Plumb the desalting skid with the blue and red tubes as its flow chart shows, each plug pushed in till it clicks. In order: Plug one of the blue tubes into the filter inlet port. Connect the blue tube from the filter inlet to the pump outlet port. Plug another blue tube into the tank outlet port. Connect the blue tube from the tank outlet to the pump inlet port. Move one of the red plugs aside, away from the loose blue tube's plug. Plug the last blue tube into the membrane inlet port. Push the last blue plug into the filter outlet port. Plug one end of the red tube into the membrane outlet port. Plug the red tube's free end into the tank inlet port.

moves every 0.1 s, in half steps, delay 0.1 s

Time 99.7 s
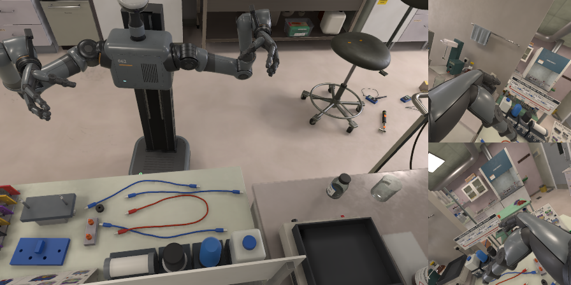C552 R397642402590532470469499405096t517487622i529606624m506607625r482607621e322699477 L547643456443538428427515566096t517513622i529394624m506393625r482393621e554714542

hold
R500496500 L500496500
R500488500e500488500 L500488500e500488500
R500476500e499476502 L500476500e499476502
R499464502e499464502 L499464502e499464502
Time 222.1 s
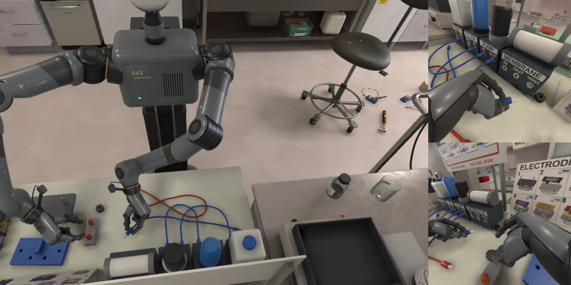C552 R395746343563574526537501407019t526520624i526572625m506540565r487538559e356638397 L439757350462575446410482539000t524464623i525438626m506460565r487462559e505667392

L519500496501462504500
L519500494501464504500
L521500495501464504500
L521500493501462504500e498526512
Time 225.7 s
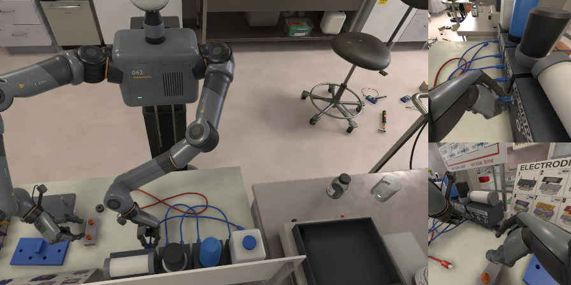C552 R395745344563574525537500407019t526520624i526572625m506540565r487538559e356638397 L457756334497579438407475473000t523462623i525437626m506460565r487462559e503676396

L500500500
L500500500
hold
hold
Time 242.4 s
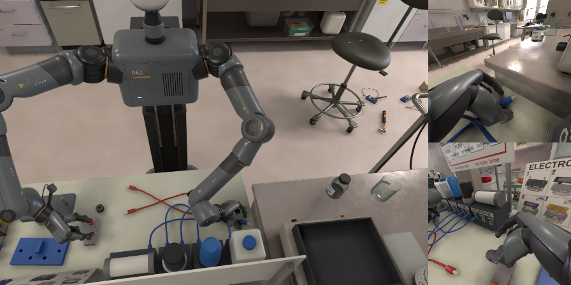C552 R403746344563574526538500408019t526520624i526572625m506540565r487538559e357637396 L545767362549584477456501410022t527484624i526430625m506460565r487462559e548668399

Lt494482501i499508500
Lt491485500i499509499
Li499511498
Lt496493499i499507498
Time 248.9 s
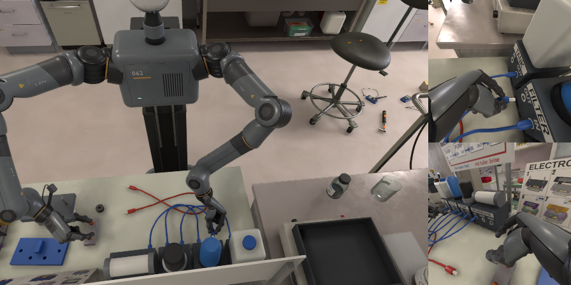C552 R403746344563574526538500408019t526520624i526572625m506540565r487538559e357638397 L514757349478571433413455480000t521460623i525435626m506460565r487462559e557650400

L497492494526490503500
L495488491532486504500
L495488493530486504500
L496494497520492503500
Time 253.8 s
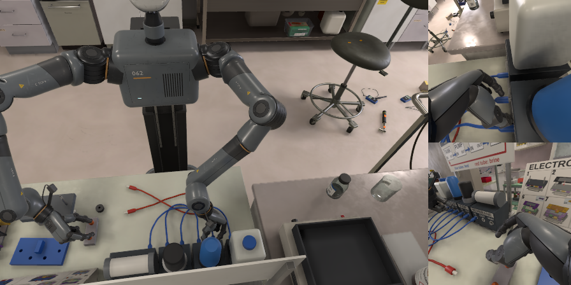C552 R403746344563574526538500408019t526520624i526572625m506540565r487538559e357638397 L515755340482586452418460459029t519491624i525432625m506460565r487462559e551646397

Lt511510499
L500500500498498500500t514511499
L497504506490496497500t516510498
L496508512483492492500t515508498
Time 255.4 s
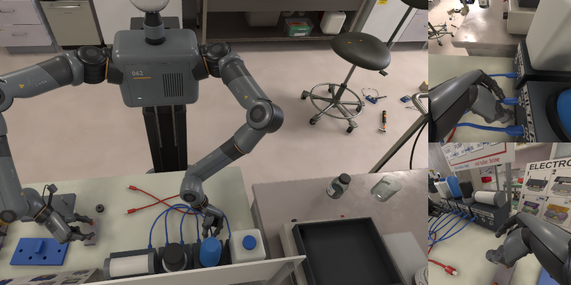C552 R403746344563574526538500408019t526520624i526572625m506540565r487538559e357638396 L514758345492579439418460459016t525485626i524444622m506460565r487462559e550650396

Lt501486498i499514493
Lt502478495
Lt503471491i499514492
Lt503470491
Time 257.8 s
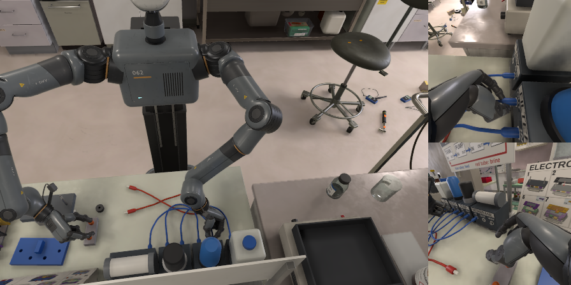C552 R403745345562574525538499408019t526520624i526572625m506540565r487538559e357637396 L515758343492580440418461458001t524470624i524446621m506460565r487462559e549651396

L502498488
L502502500t505480494i499515493
L503504506
L503502508
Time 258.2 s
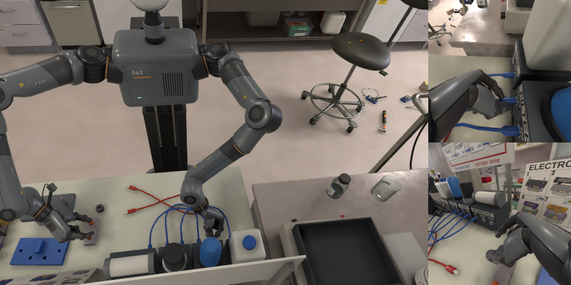C552 R403745345563574525538500408019t526520624i526572625m506540565r487538559e356637397 L515758343492579439418460459000t525468625i524444622m506460565r487462559e549651396

R502500500 Lt503479493i499514494
L503502506t502479493
R502498500
hold
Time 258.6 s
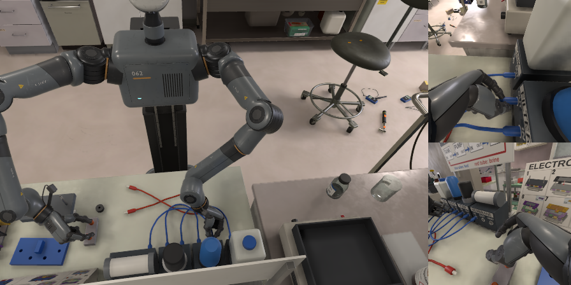C552 R403746344563574526538500408019t526520624i526572625m506540565r487538559e357638396 L515758343492579439418460460000t526468625i524445622m506460565r487462559e550651396

Lt501487496i500506498
Lt500517499i501493500
Lt501516498
L501500504t502516498i501493500
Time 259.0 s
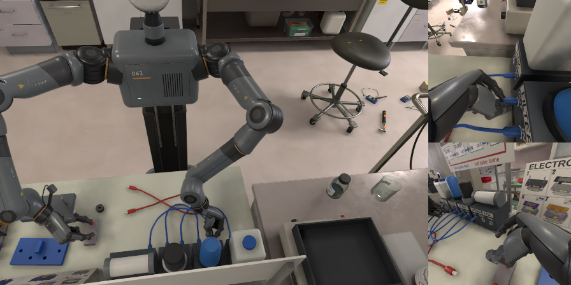C552 R403746344563574526538500408019t526520624i526572625m506540565r487538559e357638396 L515758343492579439418460460001t526469625i524445622m506460565r487462559e550651396

R500500502 L498498500t500509499i501490501
R498500502 Lt499500500i501488502
Lt499495501
Lt499494501i500496502
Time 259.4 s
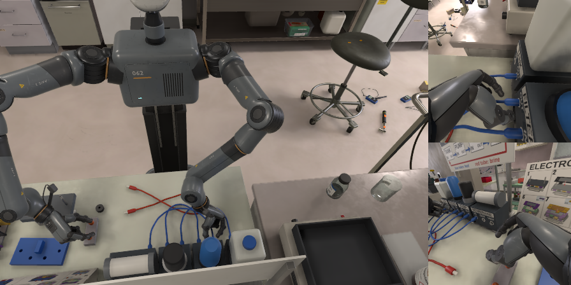C552 R403746344562574526538500408019t526520624i526572625m506540565r487538559e357638396 L515758344492579439418460459023t527487623i525434622m506460565r487462559e550651396

hold
Lt500498500i500501501
hold
Lt500499500
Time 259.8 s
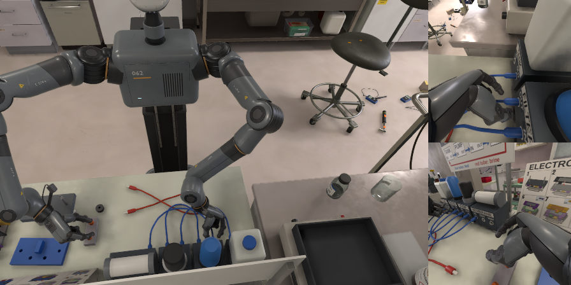C552 R403746344563574526538500408019t526520624i526572625m506540565r487538559e357637397 L515758344492579439418460459020t525481624i526428625m506460565r487462559e550651396

hold
L500500502
R504498503500506500500 L499486510500502500500
R509498507500516500500 L499464520500504498500
R513496512500526500500 L501456524499514494500
R514496516500532500500 L501460522497528492500
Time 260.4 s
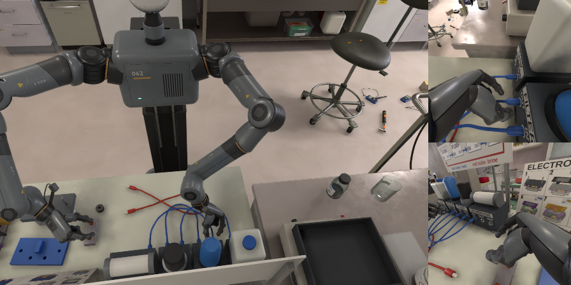C552 R404746345564574522533500406019t526520624i526572625m506540565r487538559e355637398 L515755346492579439417461460019t526480624i526428625m506460565r487462559e551648397

R516496516500536500500 L502468516497534490500
R516496514500538500500 L502476512497536490500e509470507
R518496515500538500500 L503482508497536490500e509472507
R518496515498536498500 L503482506497536490500
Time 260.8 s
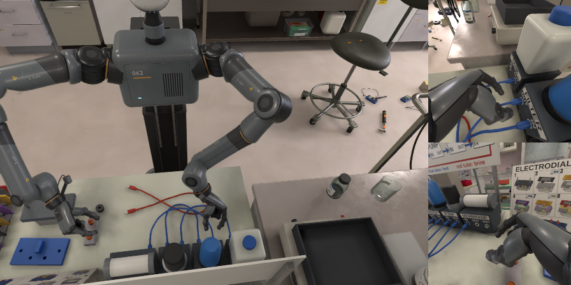C552 R407745347567574507511500401019t526520624i526572625m506540565r487538559e348638408 L515748350485579441409466478019t526480624i526428625m506460565r487462559e554641399

R516496514498534498500 L503484506495534489500
R515496512500532498500 L503486506495532491500
R513496510500532500500 L505486507495530493500
R515498508498534500500 L507486507493532493500
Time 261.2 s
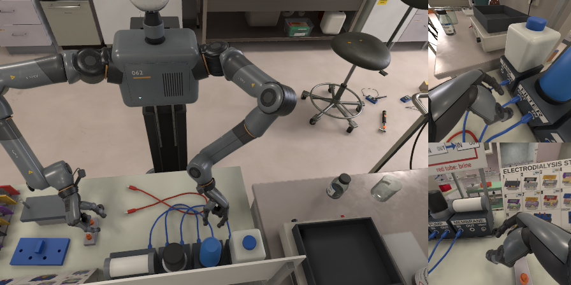C552 R411744350567574488482501402019t526520624i526572625m506540565r487538559e342644418 L515744352475579444404474507019t526480624i526428625m506460565r487462559e557636401

R517500510498538500500 L509486505493534491500
R518498513498538502500 L509486507493536491500e533494527
R516498514500538502500 L511486508491536493500e544502536
R518500515500538500500 L513488510491536493500e543500538
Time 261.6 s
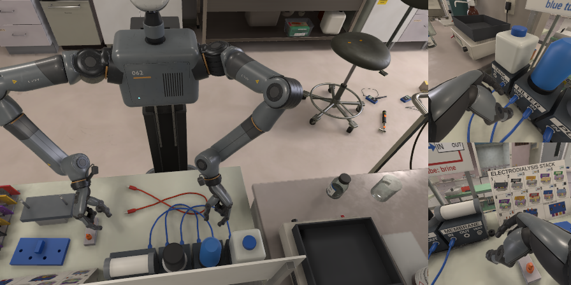C552 R414743351562573473460500409019t526520624i526572625m506540565r487538559e342647417 L516741353467578448406480529019t526480624i526428625m506460565r487462559e562633405

R518500515500538500500e521528463 L513490508491536495500e536494535
R518498513500538500500e528532457 L515492508491536495500
R521498511500538502500 L515494506488536496500e537500541
R521498511500538502500 L517498506488538496500e540510548
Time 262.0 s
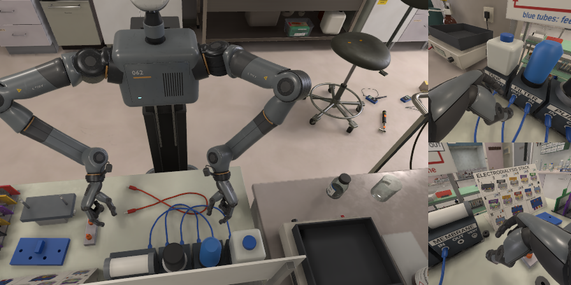C552 R418743354550574455433500426019t526520624i526572625m506540565r487538559e346653410 L518739356456577454419489558019t526480624i526428625m506460565r487462559e570633413

R520498513498538500500 L519506509490536497500e538514548
R522498513498538500500 L517512508488536498500e538526550
R521498511500538500500 L513520506488534498500e538536550
R521500511500538500500 L513532506492524499500e524540532
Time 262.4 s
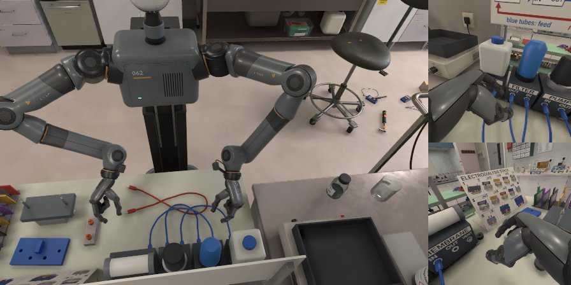C552 R421743357535574443415500448019t526520624i526572625m506540565r487538559e352663403 L521740358446575461438496578019t526480624i526428625m506460565r487462559e578636423

R521500509500538500500e551542465 L510534503496514499500e509532509
R521500509500538502500e561530456 L502520500
R519500509500536502500e565518454
R519502511498536500500e562514460 L498500500
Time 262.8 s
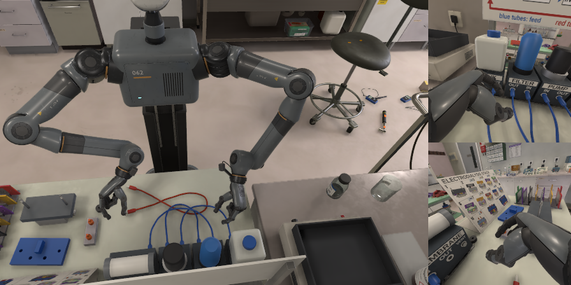C552 R425743359520574436404500471019t526520624i526572625m506540565r487538559e363672395 L523745359443574465448500585019t526480624i526428625m506460565r487462559e581643426

R521502511500538500500e570504457
R521502509500538500500e582474445
R519502507500538502500e586460445
R517500506500538502500e578466458
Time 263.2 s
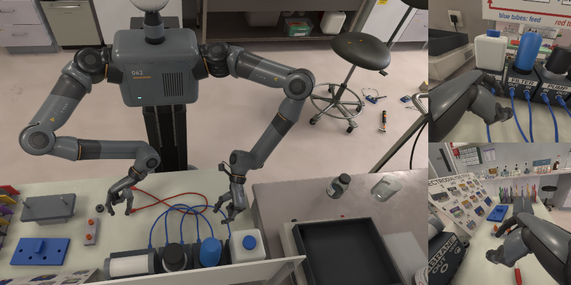C552 R429743361499574432400500502019t526520624i526572625m506540565r487538559e379671385 L523746359443574465448500585019t526480624i526428625m506460565r487462559e581643426

R519502509502538500500e566478473
R519504511502538498500e557490483
R519506511500538498500e550496489
R517508508500538500500e550492489
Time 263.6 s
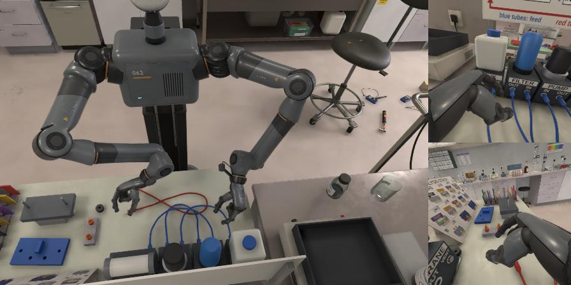C552 R433744363480574435405500530019t526520624i526572625m506540565r487538559e394666378 L523746359442574465448500585019t526480624i526428625m506460565r487462559e581643426

R517506506502536500500e552484489
R517508506502536500500e552480491
R517508506500538500500e547484494
R515510506500538500500e545482496
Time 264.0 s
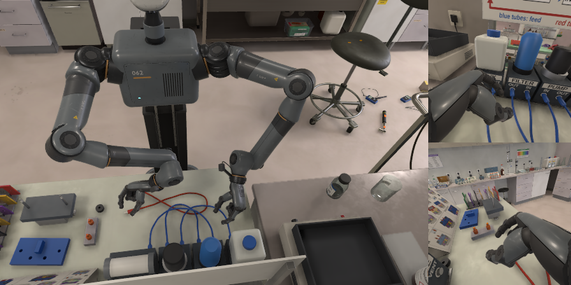C552 R436745365465574442415500552019t526520624i526572625m506540565r487538559e405663376 L523746359443574465448500585019t526480624i526428625m506460565r487462559e581643426

R515510506500538500500e549478497
R514512504502538500500e542482500
R514512504502536498500e538484501
R512514504500536498500e532494502
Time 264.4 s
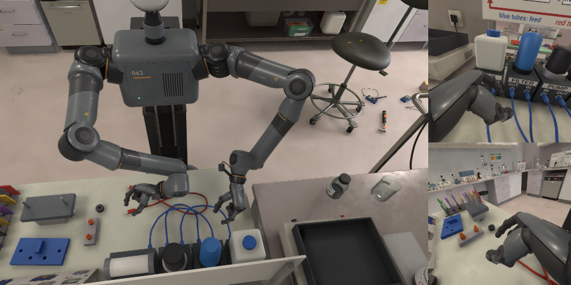C552 R439748367448573457436500577019t526520624i526572625m506540565r487538559e415660375 L523746359443574465448500585019t526480624i526428625m506460565r487462559e581643426

R512516502500536500500e520512505
R512520502500538500500
R510526503500534500500
R506534503500524498500
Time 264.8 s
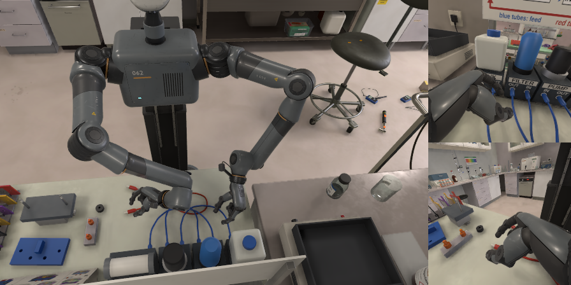C552 R442752368438573473460500591019t526520624i526572625m506540565r487538559e421662376 L523746359442574465448500585019t526480624i526428625m506460565r487462559e581643426

R504534501500514498500
R502522500
hold
hold
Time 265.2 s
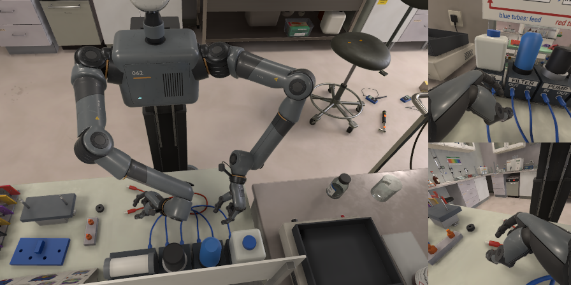C552 R443758369435574481472499596019t526520624i526572625m506540565r487538559e422668378 L523746359443574465448500585019t526480624i526428625m506460565r487462559e581643426

R491504509498504500500
R479510517498508500500
R473524521500512500500
R475538519500516500500
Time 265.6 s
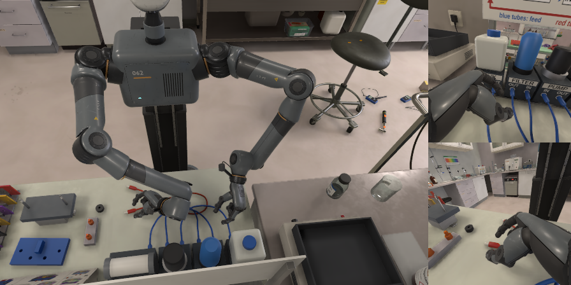C552 R441759371435574482474500597019t526520624i526572625m506540565r487538559e420668378 L523746359442574465448500585019t526480624i526428625m506460565r487462559e581643426

R484540512500512500500e499522508
R493536505500506500500
R500524502
R500514502
